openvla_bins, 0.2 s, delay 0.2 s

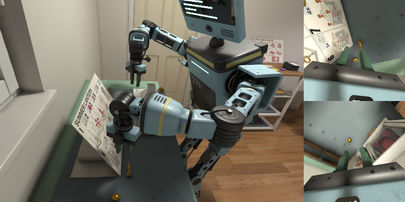R -97 -103 1053, -9 86 51, 79 37 -49, 33. L -106 191 682, -8 85 52, 92 26 -29, 33. Base. Camera 1514, 8 -86 -51

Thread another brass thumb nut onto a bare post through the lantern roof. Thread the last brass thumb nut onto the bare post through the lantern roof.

119 149 145 130 113 121 78 124 151 114 131 104 113 76 128 128 128
